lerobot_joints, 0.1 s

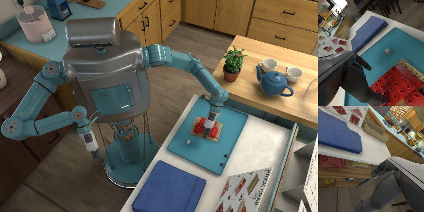R joints 71 45 -89 144 -151 92 -93, 352 -122 983, 0 0 -100, 99 16 0, 54, tips 15 0 124, 16 95 125, 6 43 74. L joints -31 41 37 108 79 -68 -52, 288 464 877, 0 -1 -100, -83 56 0, 50, tips 15 -3 125, 15 -91 125, 6 -44 74. Torso joints 365. Base. Camera 1050 115 2130, -62 8 -78, 19 98 -6
{"right_j1.pos": 70.8, "right_j2.pos": 45.0, "right_j3.pos": -89.5, "right_j4.pos": 144.0, "right_j5.pos": -150.6, "right_j6.pos": 92.4, "right_j7.pos": -93.1, "right_grip.pos": 57, "right_thumb_x.pos": 15.3, "right_thumb_y.pos": -0.3, "right_thumb_z.pos": 124.1, "right_index_x.pos": 15.6, "right_index_y.pos": 94.5, "right_index_z.pos": 125.0, "right_middle_x.pos": 6.2, "right_middle_y.pos": 43.4, "right_middle_z.pos": 74.4, "left_j1.pos": -30.8, "left_j2.pos": 41.1, "left_j3.pos": 36.6, "left_j4.pos": 108.2, "left_j5.pos": 79.5, "left_j6.pos": -68.3, "left_j7.pos": -51.7, "left_grip.pos": 52, "left_thumb_x.pos": 15.4, "left_thumb_y.pos": -2.5, "left_thumb_z.pos": 124.7, "left_index_x.pos": 15.1, "left_index_y.pos": -90.8, "left_index_z.pos": 125.4, "left_middle_x.pos": 6.1, "left_middle_y.pos": -43.9, "left_middle_z.pos": 73.9, "t1.pos": 365.4, "forward.pos": 0.0, "left.pos": 0.0, "turn_left.pos": 0.0}

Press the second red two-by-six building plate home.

{"right_j1.pos": 70.8, "right_j2.pos": 44.9, "right_j3.pos": -89.5, "right_j4.pos": 143.9, "right_j5.pos": -150.6, "right_j6.pos": 92.5, "right_j7.pos": -93.1, "right_grip.pos": 57, "right_thumb_x.pos": 15.3, "right_thumb_y.pos": -0.5, "right_thumb_z.pos": 124.0, "right_index_x.pos": 15.6, "right_index_y.pos": 95.0, "right_index_z.pos": 125.0, "right_middle_x.pos": 6.2, "right_middle_y.pos": 43.4, "right_middle_z.pos": 74.2, "left_j1.pos": -30.4, "left_j2.pos": 40.8, "left_j3.pos": 35.8, "left_j4.pos": 107.2, "left_j5.pos": 79.2, "left_j6.pos": -67.7, "left_j7.pos": -52.5, "left_grip.pos": 51, "left_thumb_x.pos": 15.2, "left_thumb_y.pos": -2.5, "left_thumb_z.pos": 124.6, "left_index_x.pos": 15.2, "left_index_y.pos": -90.8, "left_index_z.pos": 125.4, "left_middle_x.pos": 6.1, "left_middle_y.pos": -44.1, "left_middle_z.pos": 74.1, "t1.pos": 365.4, "forward.pos": 0.0, "left.pos": 0.0, "turn_left.pos": 0.0}
